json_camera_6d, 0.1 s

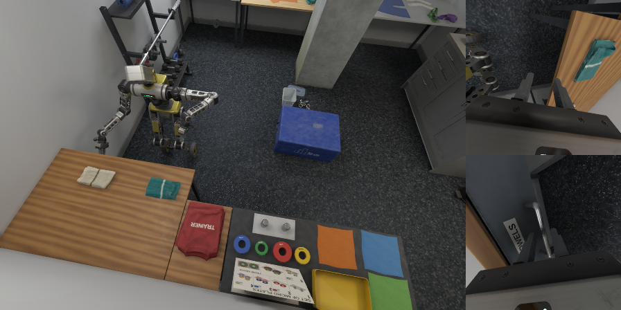R -1196 4 1842, -14 96 22, 10 -21 97, 30. L -404 -130 1617, -27 73 63, -24 58 -78, 40. Base. Camera 2361, 2 -48 -87
{"right": {"position": [-1.196, 0.004, 1.842], "rotation": [-0.985, -0.161, 0.068, 0.102, -0.210, 0.973], "gripper": 0.030}, "left": {"position": [-0.404, -0.130, 1.617], "rotation": [0.932, 0.362, -0.013, -0.235, 0.579, -0.780], "gripper": 0.040}, "base": [0.000, 0.000, 0.000]}

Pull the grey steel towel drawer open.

{"right": {"position": [-1.198, 0.009, 1.843], "rotation": [-0.985, -0.162, 0.068, 0.102, -0.210, 0.972], "gripper": 0.030}, "left": {"position": [-0.404, -0.130, 1.617], "rotation": [0.932, 0.362, -0.013, -0.235, 0.579, -0.780], "gripper": 0.040}, "base": [0.000, 0.000, 0.000]}
